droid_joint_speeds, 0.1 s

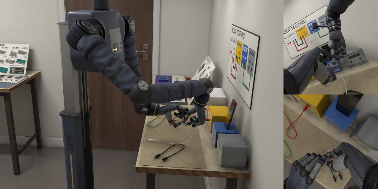R joints 52 13 -64 69 68 -89 37, 469 -5 126, -75 4 -66, 64 30 -71, 0, tips 17 37 124, 18 56 126, 6 45 63, -10 43 56, -22 42 51. L joints 6 13 -65 96 -74 -72 105, 461 10 120, 75 -4 -66, -65 -27 -71, 15, tips 17 -26 106, 17 -68 107, 6 -44 74, -10 -40 66, -21 -39 59. Torso joints 836. Base. Camera 686 -1323 685, -30 90 -30, 95 32 1

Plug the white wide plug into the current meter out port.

[0.00, 0.00, 0.00, 0.00, 0.00, 0.00, 0.00, 1.00, 0.000, 0.000, 0.000, 0.000, 0.000, 0.000, 0.000, 0.000, 0.000, 0.000, 0.000, 0.000, 0.000, 0.000, 0.000, 0.00, -0.02, 0.00, -0.06, -0.02, 0.01, 0.03, 0.85, 0.000, 0.000, 0.000, 0.000, 0.000, 0.000, 0.000, 0.000, 0.000, 0.000, 0.000, 0.000, 0.000, 0.000, 0.000, 0.000, 0.000, 0.000, 0.00]
